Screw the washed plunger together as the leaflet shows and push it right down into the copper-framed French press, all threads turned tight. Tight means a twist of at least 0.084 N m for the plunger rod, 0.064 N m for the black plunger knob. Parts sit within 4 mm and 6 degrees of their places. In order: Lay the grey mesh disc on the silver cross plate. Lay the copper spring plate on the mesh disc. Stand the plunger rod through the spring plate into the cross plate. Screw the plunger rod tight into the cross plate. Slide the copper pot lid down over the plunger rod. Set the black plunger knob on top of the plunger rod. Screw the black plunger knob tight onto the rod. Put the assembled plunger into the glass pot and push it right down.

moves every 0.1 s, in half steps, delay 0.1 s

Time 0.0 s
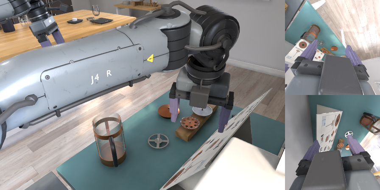C532 R528579345501599514407496536094e455524285 L420567436524597501498500600094e366526358

hold
R494506499503486495500 L502504496506514501500
R488516497509466485500 L501510489514536499500
R478526495513448477500 L501516482523554500500
R472530497513434469500 L501520479528568500500
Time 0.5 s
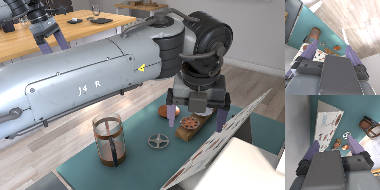C532 R525582345507598521401504512094e447527282 L420569434524597505523490597094e364528353

R468530498511428463500 L503520478532576502500
R463528499509428460500 L504520476535576503500
R462526500506428459500e445522447 L506522475535576503500
R460524504503428456500e460518434 L506522475535576503500
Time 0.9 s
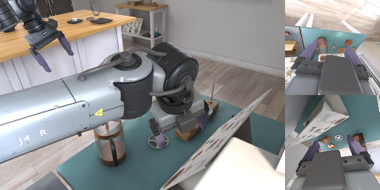C532 R517588345520592535415534460094e433533272 L421574429528595515572469562094e359532344

R457522507499430454500 L508524475537574504500
R451520509497432454500 L510524474538574503500
R446516512493432452500 L509526473541574503500
R440512515491432451500 L512526470542572505500e431512491
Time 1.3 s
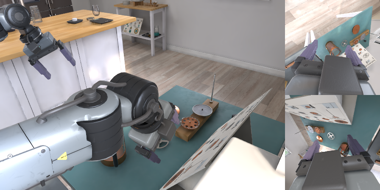C532 R506592347530584546464554424094e431535253 L423579423536590524593462502094e350534337

R434510520487434452500 L512526470544570503500e417510508
R428506525483436450500 L513526472545568502500e411504517
R418498532479436451500 L515528470549566504500e409496527
R411494536475438453500 L515528468554564503500
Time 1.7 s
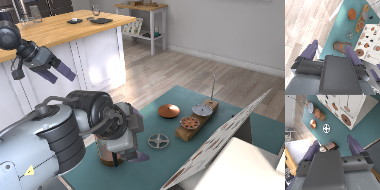C532 R490594352536577552527545415094e439534240 L427585416548581533578477443094e331535341

R407488541474438454500 L513526472548556503500
R403488542473438453500 L510522477540544502500
R416490536475446459500 L509512485526526500500
R434494527479458468500 L503504495510510500500
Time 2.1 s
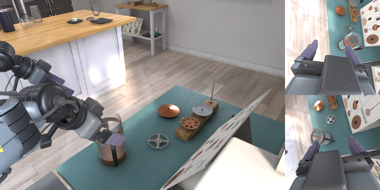C532 R469591360538575554573512433094e449532243 L429590410559572538554500416094e319533347

R460496517487474480500 L501500502
R482498509495488491500
R494498502498496497500
hold
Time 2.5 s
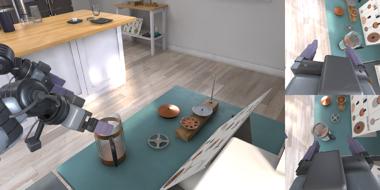C532 R464590362539574554582500442094e451532246 L429590411559571538553500415094e319533347

hold
hold
B501501498
B503505492
R500500503 B506510483
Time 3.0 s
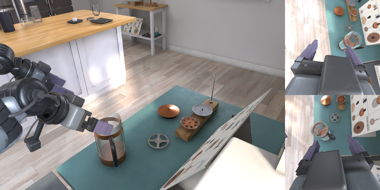C532 R464590362539575554581500442094e451532246 L430590411559571537553500415094e320533348

B510514475
B514518467
B517522460
B519527453
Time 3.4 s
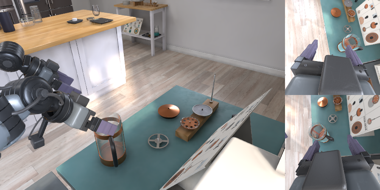C532 R469590363544575550576500435094e445532249 L439590414562571532546500411094e324533363

B521530446
B524533440
B527535435
B529538430
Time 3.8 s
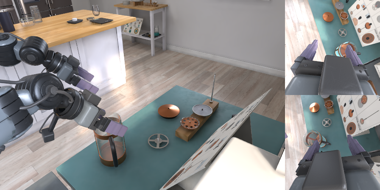C532 R478590362552575542564500423094e434532254 L457590418567571521530500405094e336533389

B531540426
B532542423
B533543422
B534543420
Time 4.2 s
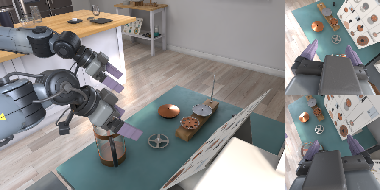C532 R490590359560575529544500410094e422532265 L483590418570571505507500400094e359533418

B534543420
B534543420
B533543421
B532542423
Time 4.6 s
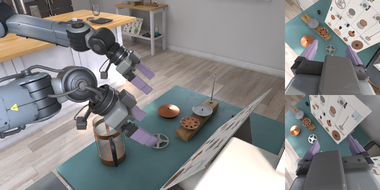C532 R502590353565575513520500402094e413532278 L510590411569571487482500402094e389533442

B531540426
B530538430
B528536434
B525533440
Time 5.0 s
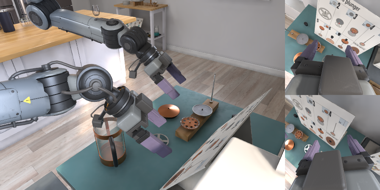C532 R511590344567575498498500400094e407532291 L532590400565571472460500408094e421533456

B522530445
B519526452
B516522459
B513519466
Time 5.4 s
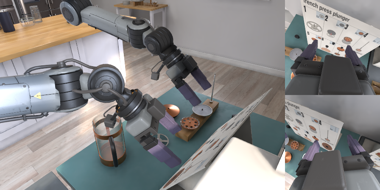C532 R517590337565575488482500402094e405532301 L546590389559571462446500416094e444533462

B510515474
B507510482
B504505490
hold
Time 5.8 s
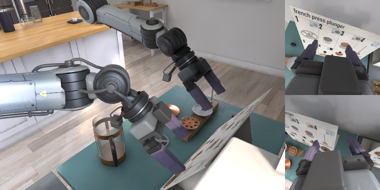C532 R518590334564575483474500403094e405532305 L551590383556571458440500420094e453533463

hold
hold
hold
R483494524499482506500 L507504531501490502500
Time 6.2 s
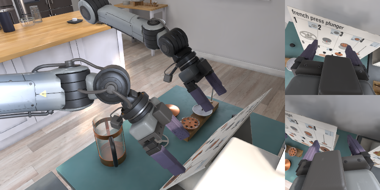C532 R518590333564575483474500403094e405532305 L551590383556571458440500420094e453533463

R463488550502462512500 L510508564501480504500
R450486566502452512500 L511512591502472506500
R448482572502446512500 L517514604504464505500
R447480575503442508500 L519514610502462503500
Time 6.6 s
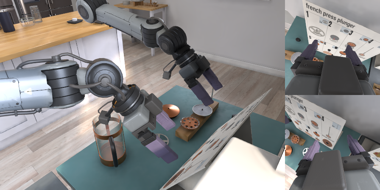C532 R510588345561579501503499400094e397531301 L554592398560574469454499411094e448532468

R446480574505442503500 L519514613502462503500
R444480578504442499500 L517514614503462500500
R446480576506442495500 L517514614500462497500
R445480575508442491500e498490476 L517512612499462496500
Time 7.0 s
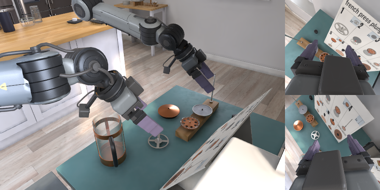C532 R498583361553580528546501411094e392530298 L558595423566575488482500402094e443531471

R446478574510444487500 L516512607501464494500
R453480563510452487500 L513510587501472494500
R463484550508464488500 L509506562502480496500
R480492529505480493500 L505504535500488497500
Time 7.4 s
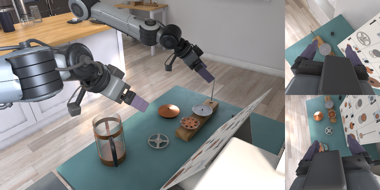C532 R487579376545573552576500435094e392528294 L561598445569572504506500400094e442530472

R492496512503490498500 L503500513
R498498504 L501500504500498500500
hold
hold
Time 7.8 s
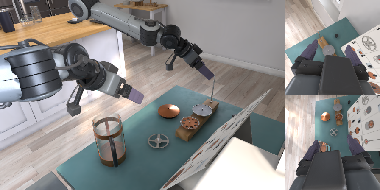C532 R485578379542571557580500440094e393528293 L561598448570572507510500401094e442531472

hold
R500508500e500508500 L502508499e504506505
R500522500e500522500 L502522499e504520505
R500536500e500536500 L500534500e501534502
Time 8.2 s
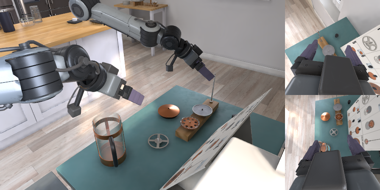C532 R485580379542571557580500440094e393530293 L561600448570572507510500401094e442533472

R500546500e498540501 L497546500e499542498
R500552500e498542501 L500552500e502542496
R498546501e498540501 L500546500e502540499
R500538500e498540501 L500538500e500540500
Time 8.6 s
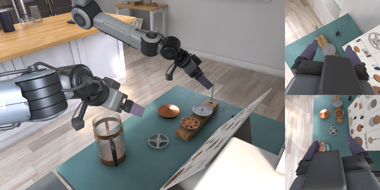C532 R485591379542571557580500440094e393539294 L561611448570572507510500401094e442542472

R500536500e499540498 L500536500e498540501
R500540500e499540498 L500540500e500540500
R500540500e500540500 L500540500e500540500
R500538500e500540500 L500538500e500540500
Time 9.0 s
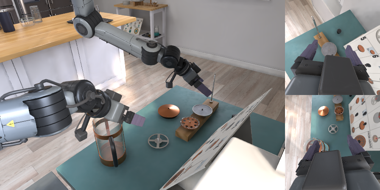C532 R485601379542571557580500440094e393548294 L561621448570572507510500401094e442551472

R500538500e499540498 L500538500e500540500
R500532500e500540497 L500532500e497540502
R500518500e500530497 L500520500e498530504
hold
